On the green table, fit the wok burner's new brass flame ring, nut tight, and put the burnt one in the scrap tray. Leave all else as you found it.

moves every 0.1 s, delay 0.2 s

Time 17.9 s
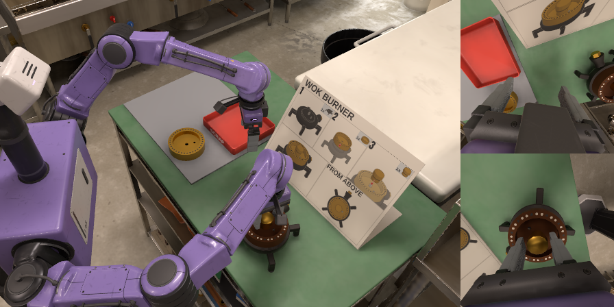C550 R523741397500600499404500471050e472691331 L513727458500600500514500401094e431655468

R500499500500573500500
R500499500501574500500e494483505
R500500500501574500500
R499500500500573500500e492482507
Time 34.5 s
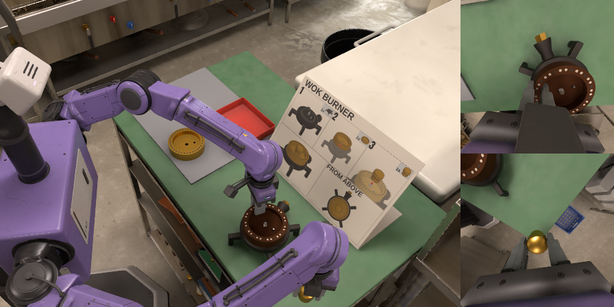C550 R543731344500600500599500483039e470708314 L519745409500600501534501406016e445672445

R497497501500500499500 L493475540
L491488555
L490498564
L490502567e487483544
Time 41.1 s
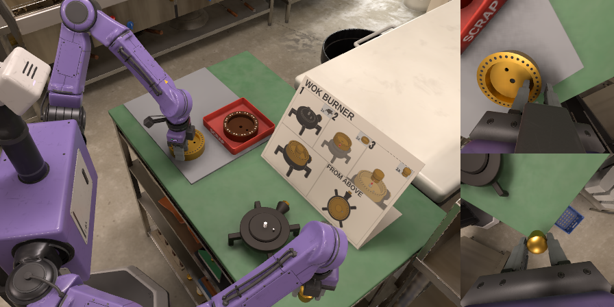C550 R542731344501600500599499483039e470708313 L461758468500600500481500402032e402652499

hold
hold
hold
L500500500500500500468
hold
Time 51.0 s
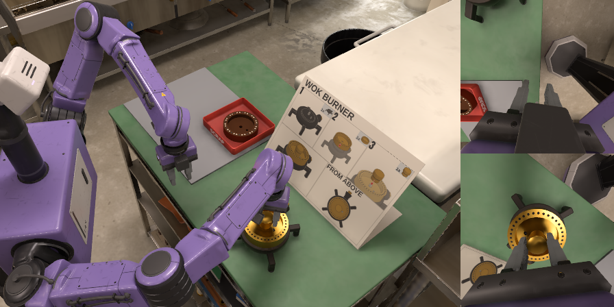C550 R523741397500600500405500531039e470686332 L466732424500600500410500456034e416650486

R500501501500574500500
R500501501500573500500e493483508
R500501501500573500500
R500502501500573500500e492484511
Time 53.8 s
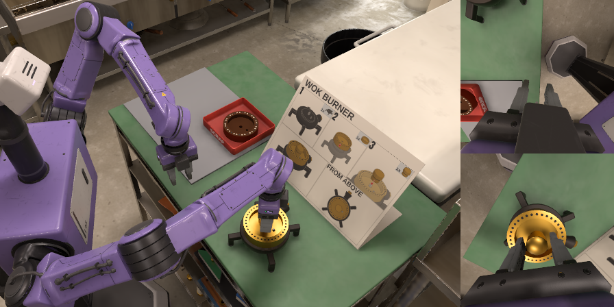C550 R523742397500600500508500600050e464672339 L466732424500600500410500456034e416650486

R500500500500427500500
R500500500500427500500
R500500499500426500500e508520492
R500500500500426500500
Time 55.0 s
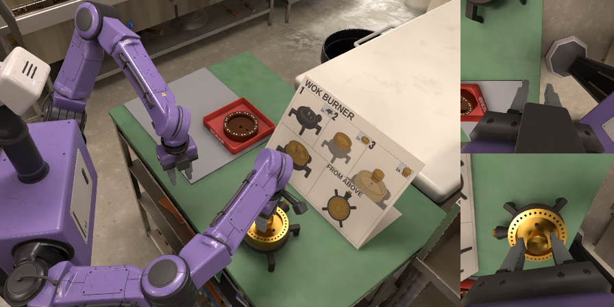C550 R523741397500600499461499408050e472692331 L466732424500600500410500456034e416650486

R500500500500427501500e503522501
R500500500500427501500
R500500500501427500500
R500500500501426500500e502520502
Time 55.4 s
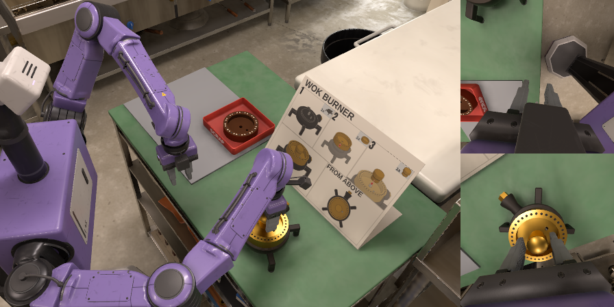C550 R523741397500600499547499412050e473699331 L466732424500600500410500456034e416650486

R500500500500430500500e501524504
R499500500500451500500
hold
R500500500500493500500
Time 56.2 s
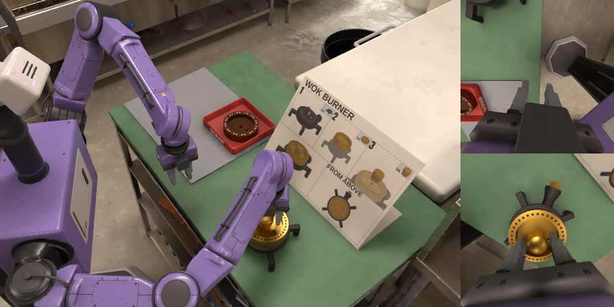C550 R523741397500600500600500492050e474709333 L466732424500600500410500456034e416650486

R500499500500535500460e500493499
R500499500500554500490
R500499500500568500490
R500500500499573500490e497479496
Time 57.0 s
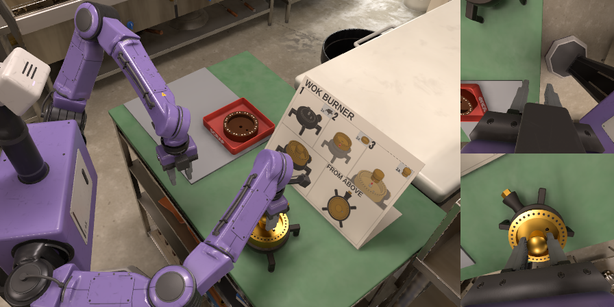C550 R524741397500600500535500406039e474701331 L466732424500600500410500456034e416650486

R499500500499574500500
R499500500499574500500e496480503
R499500501499574501500
R499500501499573501500e495482505
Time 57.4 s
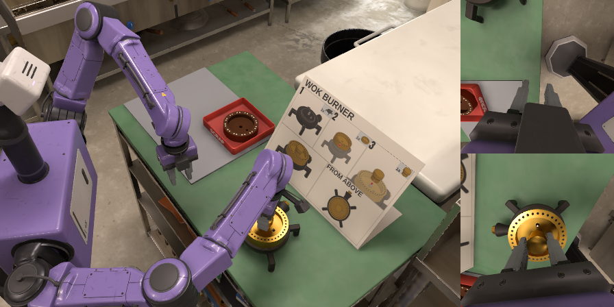C550 R524741397500600500448500414039e472694331 L466732424500600500410500456034e416650486

R499500501499573501500
R500500501499573501500e495483508
R500500501500574501500
R500500501500574501500e493483508
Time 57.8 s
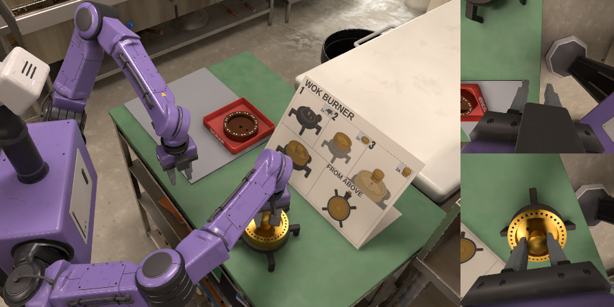C550 R523741397500600500403500476039e471687332 L466732424500600500410500456034e416650486

R500500501500574501500
R500500501500574501500e493483509
R500500501500574500500
R500500501500573500500e492484510
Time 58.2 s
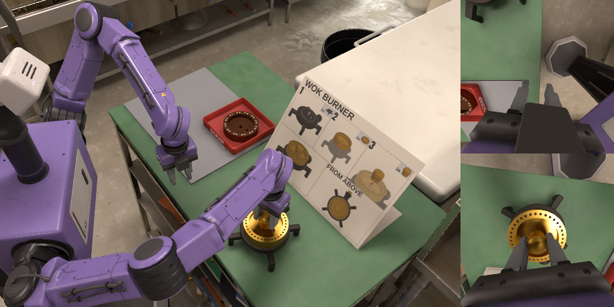C550 R523741397499600499428500570039e468680335 L466732424500600500410500456034e416650486

R500500501500573500500
R500500501500573500500
R501500501499574500500e490485516
R501500501499574500500
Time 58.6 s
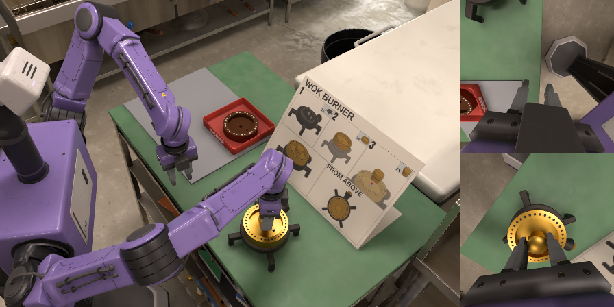C550 R523741397499600500510500600039e465674338 L466732424500600500410500456034e416650486

R501500501499574500500
R500500500499573500500e488487518
R500500500498573500500
R500500500498569500500
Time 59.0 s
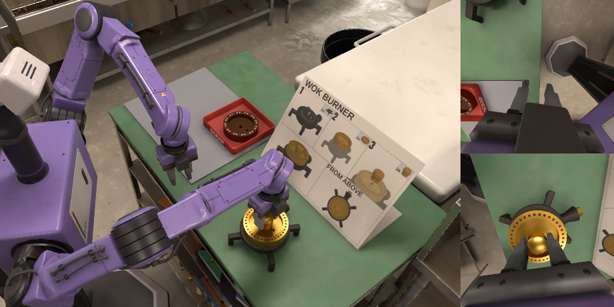C550 R523741397500600501584500554039e461668344 L466732424500600500410500456034e416650486

R500500500499549500500
hold
R500500500500508500500
hold
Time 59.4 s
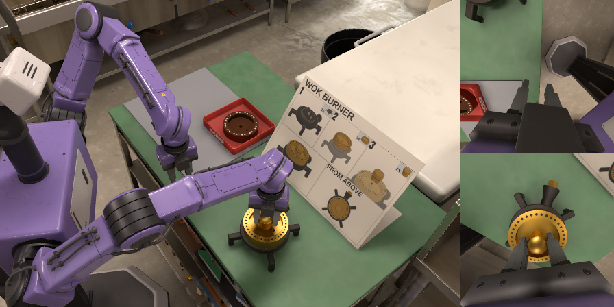C550 R523741397500600500599500483039e457665351 L466732424500600500410500456034e416650486

hold
R500500500500494500511
R500500500500485500500
R500500500500465500500
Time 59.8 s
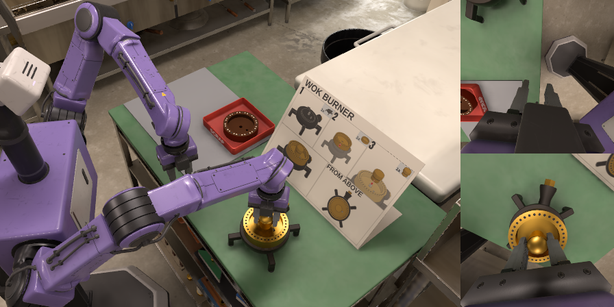C550 R523741397500600500598500480041e456664351 L466732424500600500410500456034e416650486

R500500500500446500500
R500500500500432500500e512510481
R500500499500427500500
R500500500501427500500
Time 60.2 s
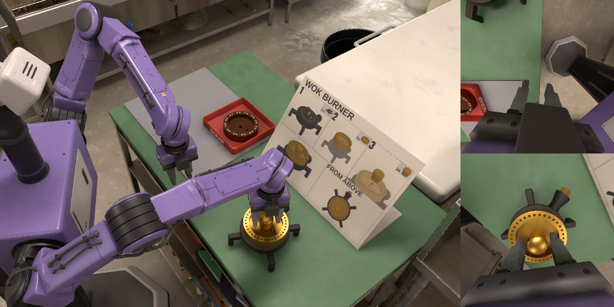C550 R523741397500600500597500526050e458665349 L466732424500600500410500456034e416650486

R500500500500427501500e512515482
R500500500500427501500
R500500500500427500500
R500500499501427500500e510517485
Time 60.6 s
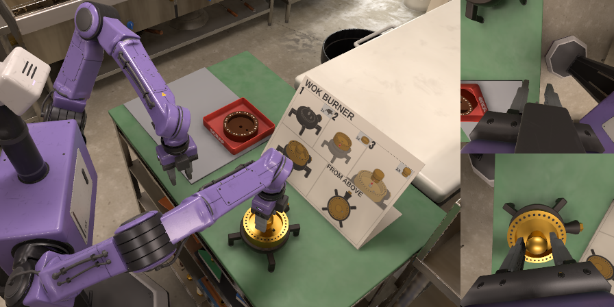C550 R523741397500600500550500587050e462670342 L466732424500600500410500456034e416650486

R499500500501426500500
R500500499500426500500e510520488
R500500500500426500500
R500500500500427500500e509519492
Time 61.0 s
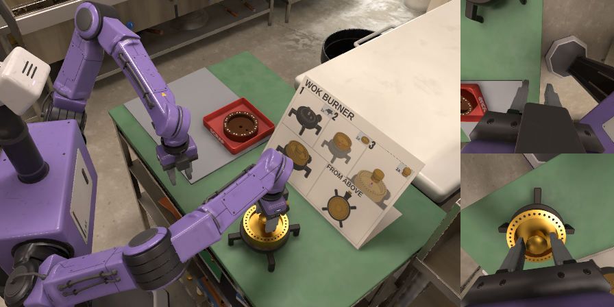C550 R523741397499600500453500588050e466676337 L466732424500600500410500456034e416650486

R500500500500427500500
R500500500500427500500e508520493
R500500500500427500500
R500500500500427500500e507521495
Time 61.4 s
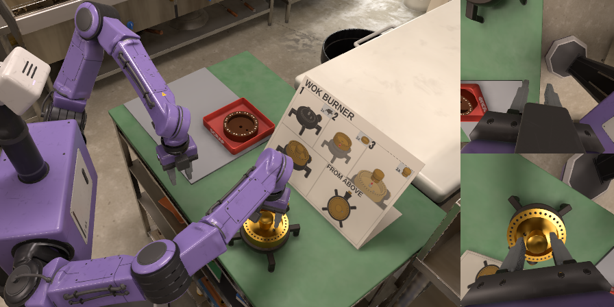C550 R523741397499600500402499518050e469682334 L466732424500600500410500456034e416650486

R500500500500426500500
R500500499500426500500e505521495
R500500500500426500500
R500500500501427500500
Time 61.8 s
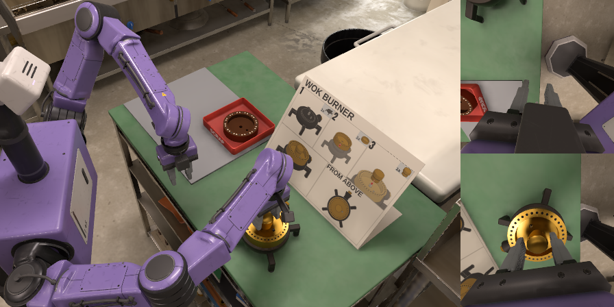C550 R523741397499600499425499434050e471689332 L466732424500600500410500456034e416650486

R500500500501427500500e505521499
R500500500500427500500
R500500500500427500500
R500500500500427500500e503520502
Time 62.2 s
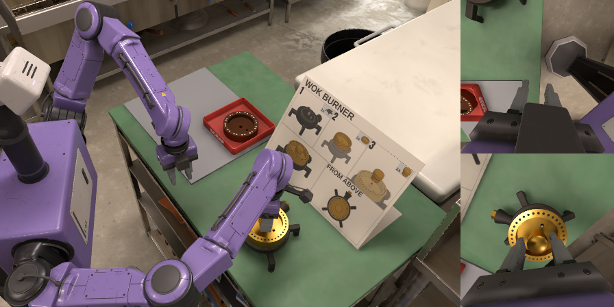C550 R523741397500600499504499400050e473696331 L466732424500600500410500456034e416650486

R500500500500426500500
R500501500500426500500e503523505
R500500500500430500500
R500500500500452500500
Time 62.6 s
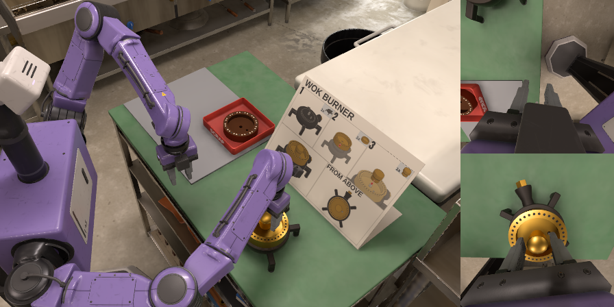C550 R523741397500600499581499441050e474703331 L466732424500600500410500456034e416650486

R500500500500476500500
hold
hold
hold
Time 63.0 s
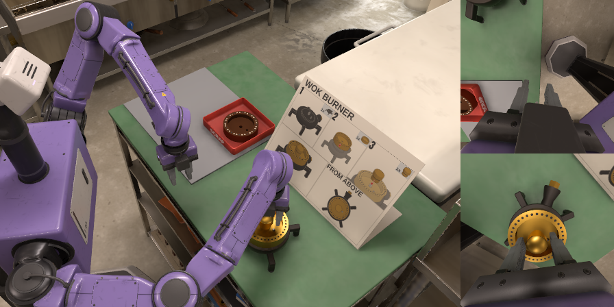C550 R524741397500600499600500491050e474708332 L466732424500600500410500456034e416650486

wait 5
R500500500500505500460
R500500500500514500460
R500500500500534500460e500492499
R501500499500554500490
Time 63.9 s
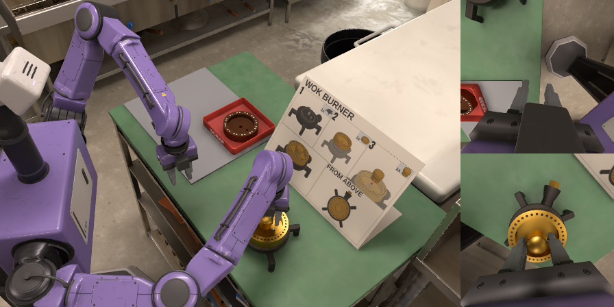C550 R523741397500600499599500488039e474708332 L466732424500600500410500456034e416650486

R501500499500568500490e498483496
R500500499500573500490
R500500499500574500500e498481498
R500500499499574500500
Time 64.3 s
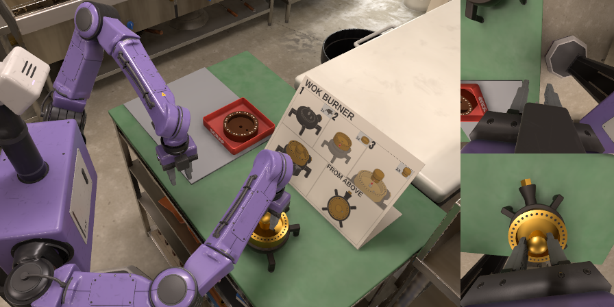C550 R523741397500600500572500431039e474704332 L466732424500600500410500456034e416650486

R500500500499573500500e497482501
R500500500499573500500
R500500500499574500500e496482502
R500500500499574500500
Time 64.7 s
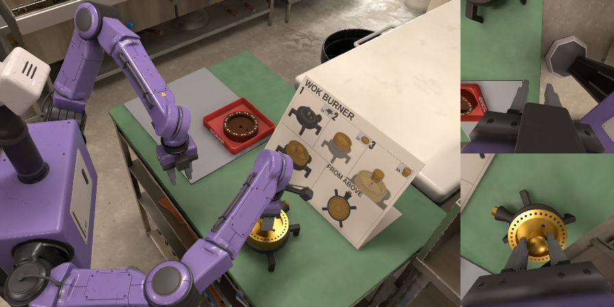C550 R524742397500600500491500400039e473697331 L466732424500600500410500456034e416650486

R500500500499574500500
R500500500499573500500e495481505
R500500500499573501500
R500500500499574501500
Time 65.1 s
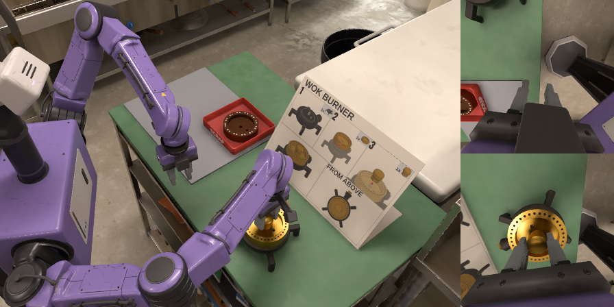C550 R523742397500600500416500445039e471690331 L466732424500600500410500456034e416650486

R500500500499574501500e493482508
R500500501499574501500
R500500501500573501500e493484509
R500500501500573500500
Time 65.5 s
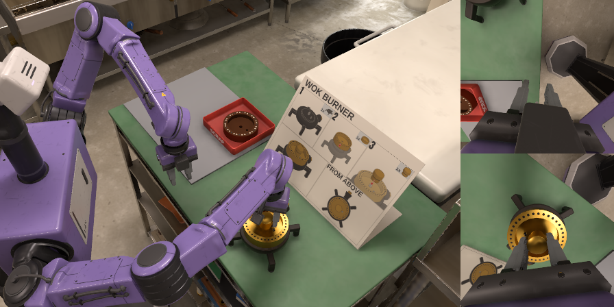C550 R523742397500600500402500521039e469683333 L466732424500600500410500456034e416650486

R501500501500574500500e492483509
R501500501500574500500
R501500500500574500500
R501500500500573500500e490484514
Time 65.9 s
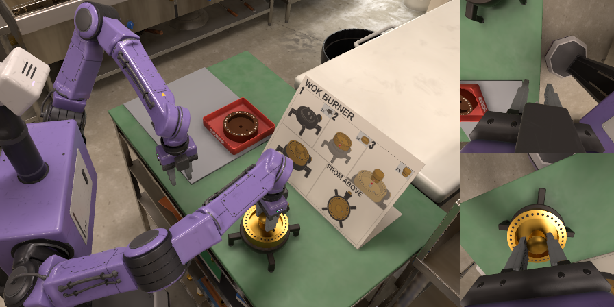C550 R523742397499600500466500594039e466676337 L466732424500600500410500456034e416650486

R501501500499573500500
R501501500499573500500e489487516
R501501500499574499500
R501501500498574500500e489488519
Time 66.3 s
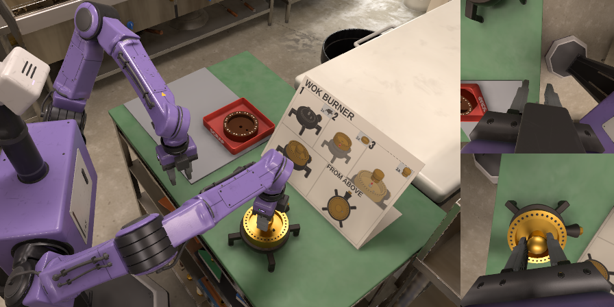C550 R523742397499600501542500591039e463671341 L466732424500600500410500456034e416650486

R501501500498574500500
R501501500499569500500
R501501500499548500500
R500501500499525500500
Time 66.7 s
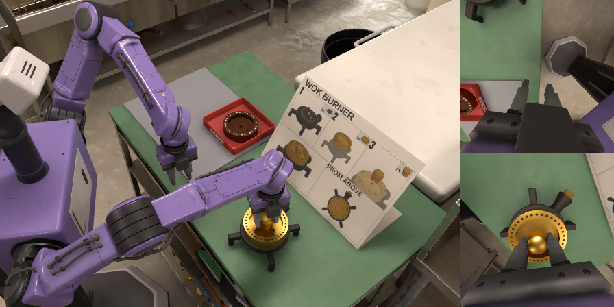C550 R523742397500600501599500512039e459666348 L466732424500600500410500456034e416650486

hold
hold
hold
R500501499500494500511
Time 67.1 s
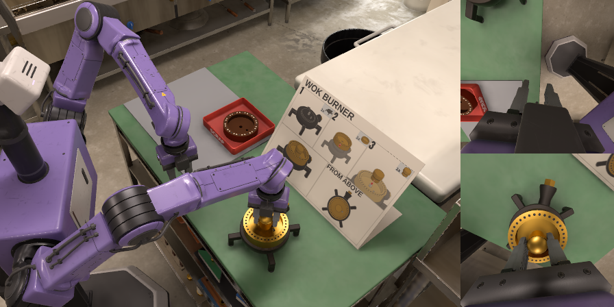C550 R523742397500600500598500480039e456664352 L466732424500600500410500456034e416650486

R500501499500485500500e504503493
R500500500500465500500
R500499500500446500500
R500499500500433500500e512511481
R500500500500429500500
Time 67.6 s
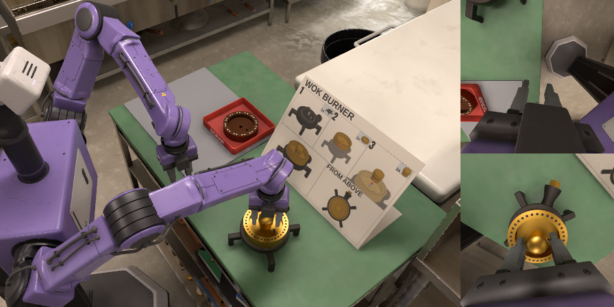C550 R523742397500600500600500497050e457665350 L466732424500600500410500456034e416650486

R501500500500428500500
R500500500500427501500e512515483
R500500500500427501500
R500500500501428501500
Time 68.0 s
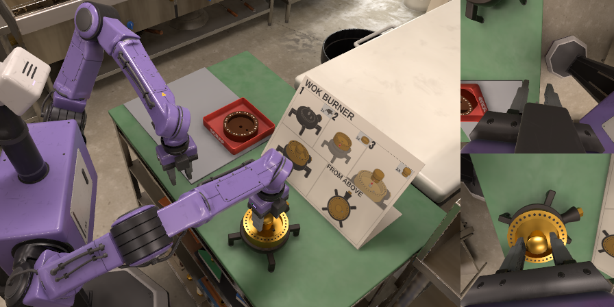C550 R524742397500600500569500572050e461669344 L466732424500600500410500456034e416650486

R500500500501428500500e511518485
R500500500501428500500
R500500499500427500500
R500500499500428500500e509519490
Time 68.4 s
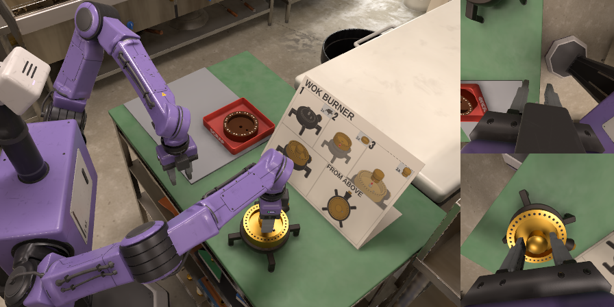C550 R524742397499600500487500599050e465674338 L466732424500600500410500456034e416650486

R500500500500427500500
R500500500500428500500
R500500500500428500500e507519493
R500500500500428500500
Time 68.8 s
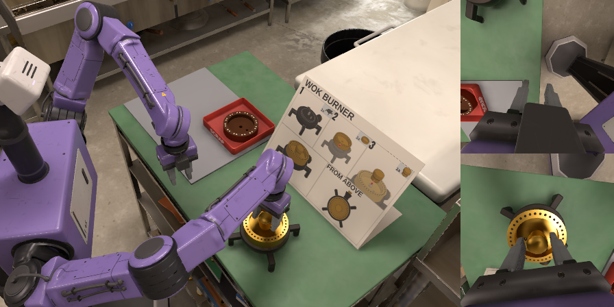C550 R523742397499600500415499553050e468681334 L466732424500600500410500456034e416650486

R500500500501427500500
R500500500501427500500e506520495
R500500500500427500500
R500500500500428500500e505521498
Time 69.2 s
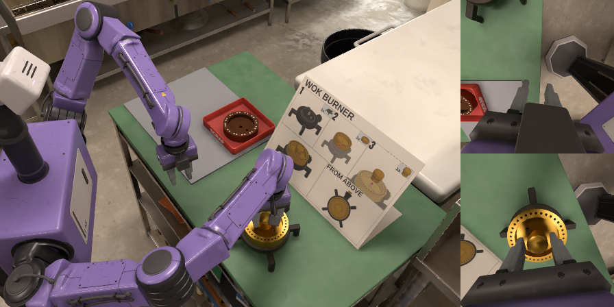C550 R524742397499600499405499468050e471687332 L466732424500600500410500456034e416650486

R500500500500428500500
R500500500501428500500e505521499
R500500500501427500500
R500500500500427500500
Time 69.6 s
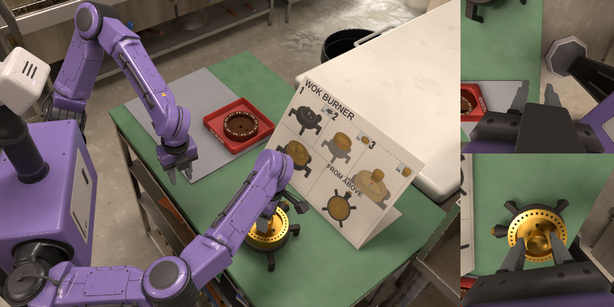C550 R524742397499600499465499406050e472694331 L466732424500600500410500456034e416650486

R500500499500427500500e503519501
R500500500500428500500
R500501500501428500500e503523503
R500501500501432500500
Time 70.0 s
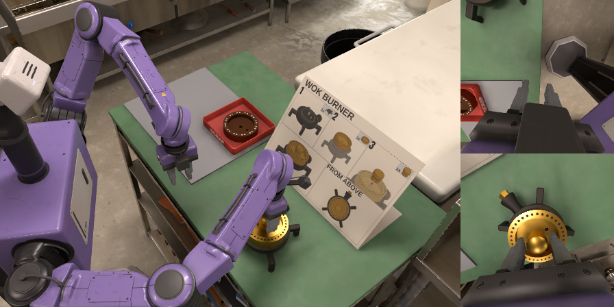C550 R524742397500600499551499414050e474700331 L466732424500600500410500456034e416650486

R500501500500452500500
hold
R499499501500493500500
R499500500
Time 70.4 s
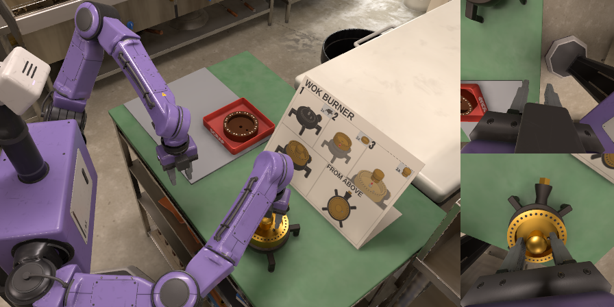C550 R524742397500600500597500477050e474707332 L466732424500600500410500456034e416650486

hold
R500500499500501500460
R500500500500506500460
R501500500500514500461
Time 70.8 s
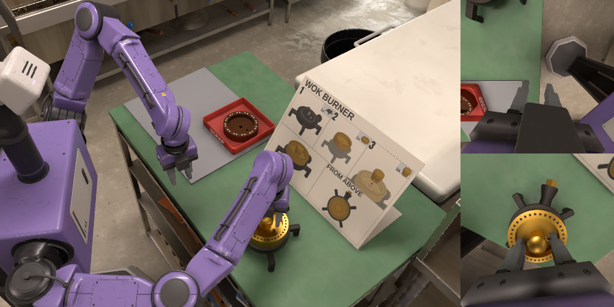C550 R524742397500600500599500484050e474707332 L466732424500600500410500456034e416650486

R501500500500533500500e499493498
R501500500499552500500
R501500500499564500500e498483498
R501500500499569500500
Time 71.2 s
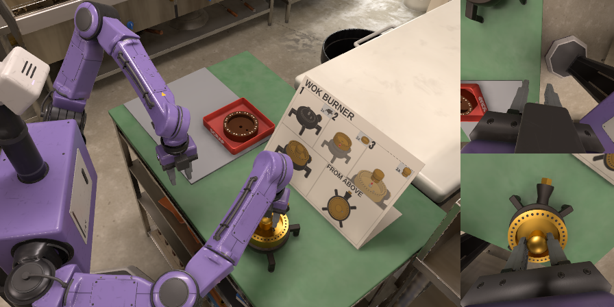C550 R523742397500600500595500468039e474706332 L466732424500600500410500456034e416650486

R501500500499570499500e498482499
R501500500499570499500
R501500500499570500500e497483500
R501500500499569500500
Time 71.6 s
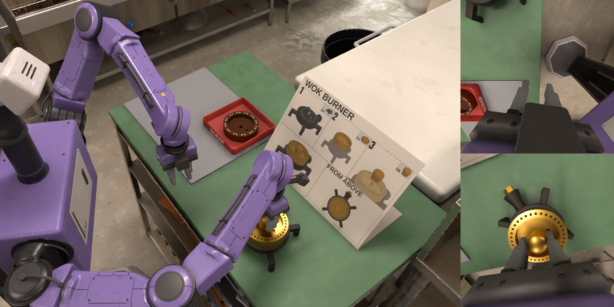C550 R523742397499600500542500409039e473700331 L466732424500600500410500456034e416650486

R501500500499569500500e496482502
R501500500499570500500
R501500500498570500500e495483504
R500500500498570500500
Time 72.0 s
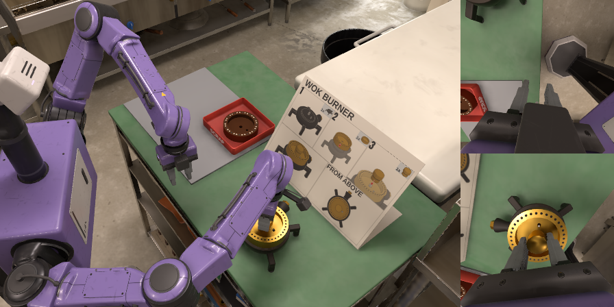C550 R523742397499600500460500408039e472694331 L466732424500600500410500456034e416650486

R500500500498569501500
R500500500499569501500e494482506
R500500500499570501500
R500500500499570501500
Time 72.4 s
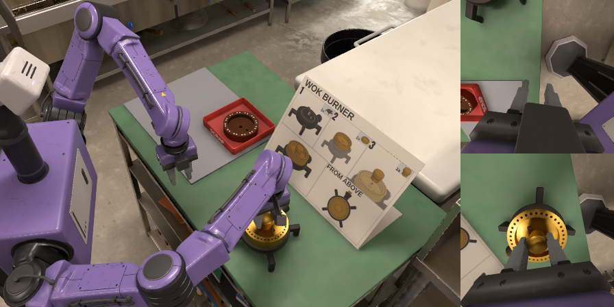C550 R523742397500600500405500470039e470687332 L466732424500600500410500456034e416650486

R500500500499570501500e493483509
R500500500500569501500
R500500500500569500500
R500500500500570500500e492484510
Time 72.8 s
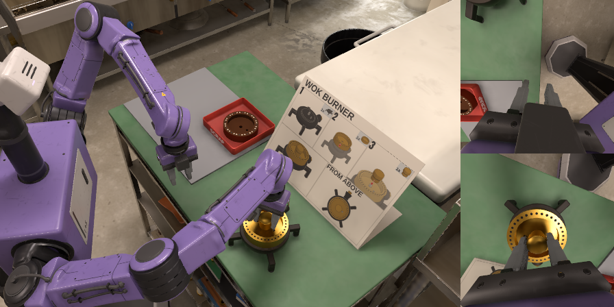C550 R523742397500600499415500552039e468680335 L466732424500600500410500456034e416650486

R500500500500570500500
R500500500500570500500
R500500500500570500500e491485513
R500500500500570500500
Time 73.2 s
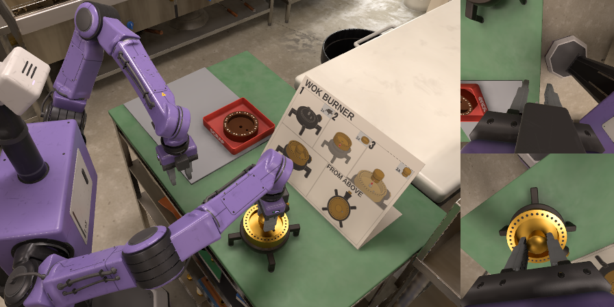C550 R523742397499600500483500599039e465675338 L466732424500600500410500456034e416650486

R500500500499569500500
R500500500499569500500e489487517
R500501500499569500500
R500501500499570500500
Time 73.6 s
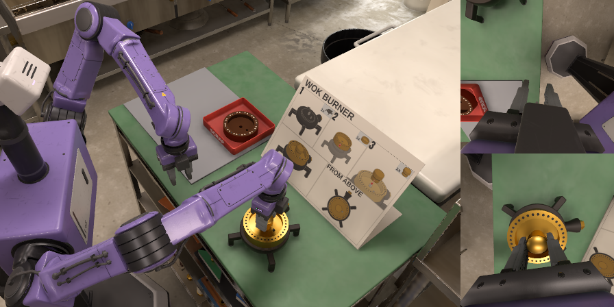C550 R523742397499600501555500584039e462669343 L466732424500600500410500456034e416650486

R500501500499570500500
R500501500498566500500e485491529
R500501500499546500500
R501501500499524500500
